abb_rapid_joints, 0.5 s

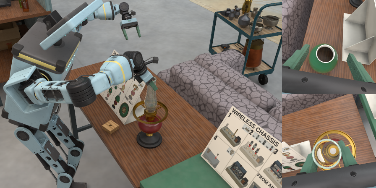R joints 136 31 -101 96 -86 63 34, 581 -78 366, 44 28 -85, 54 -84 0, 43. L joints 114 96 -88 77 133 -84 103, 400 591 294, 39 -60 -70, -84 -54 0, 86. Torso joints 454. Base. Camera 648 -1367 1257, -8 80 -59, 99 11 1
T_ROB_R: MoveAbsJ [135.6,30.9,-101.1,95.8,-86.1,62.9,34.4], vmax, fine, tool0;
T_ROB_R: g_MoveTo 42.7;
T_ROB_L: MoveAbsJ [114.0,96.4,-87.8,77.1,132.8,-84.1,103.1], vmax, fine, tool0;
T_ROB_L: g_MoveTo 85.6;
Set_torso [454.1];
Set_base [0.0,0.0,0.0];

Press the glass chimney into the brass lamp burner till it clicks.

T_ROB_R: MoveAbsJ [135.6,30.9,-101.1,95.7,-86.0,63.0,34.3], vmax, fine, tool0;
T_ROB_R: g_MoveTo 69.7;
T_ROB_L: MoveAbsJ [113.0,98.3,-89.1,79.3,134.1,-79.3,104.4], vmax, fine, tool0;
T_ROB_L: g_MoveTo 109.6;
